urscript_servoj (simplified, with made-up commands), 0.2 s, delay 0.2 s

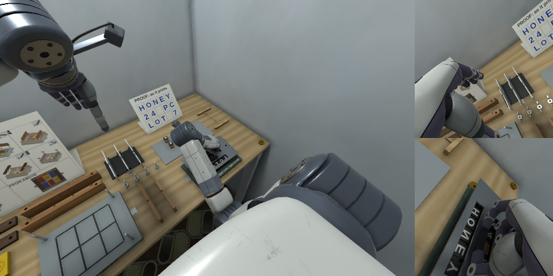R joints 13 -4 5 108 -48 -115 64, 441 -344 902, -9 0 -100, -5 -100 0, 22, tips 20 21 107, 22 71 108, 6 45 63, -10 43 56, -22 42 51. L joints 103 12 -77 99 68 -101 82, 518 -47 1245, 0 0 -100, -100 0 0, 96, tips 15 12 123, 21 -106 124, 4 -106 125, -13 -107 122, -28 -104 102. Torso joints 779. Camera 110 -53 1489, 51 -44 -74, -65 -76 0
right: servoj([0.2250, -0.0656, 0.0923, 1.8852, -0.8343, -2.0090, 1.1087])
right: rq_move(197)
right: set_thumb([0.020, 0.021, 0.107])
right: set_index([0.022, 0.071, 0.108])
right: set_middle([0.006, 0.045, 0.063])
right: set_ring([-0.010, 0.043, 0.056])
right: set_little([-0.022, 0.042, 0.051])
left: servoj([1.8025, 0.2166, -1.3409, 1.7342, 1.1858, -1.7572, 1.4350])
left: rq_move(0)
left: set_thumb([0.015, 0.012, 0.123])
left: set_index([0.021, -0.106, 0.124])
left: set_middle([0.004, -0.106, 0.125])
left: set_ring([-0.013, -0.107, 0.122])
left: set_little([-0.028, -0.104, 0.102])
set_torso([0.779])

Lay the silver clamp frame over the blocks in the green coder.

right: servoj([0.2425, -0.0957, 0.1142, 1.8582, -0.8866, -2.0108, 1.0642])
right: rq_move(238)
right: set_thumb([0.024, 0.046, 0.096])
right: set_index([0.021, 0.048, 0.095])
right: set_little([-0.021, 0.042, 0.051])
left: servoj([1.8022, 0.2170, -1.3411, 1.7357, 1.1855, -1.7573, 1.4360])
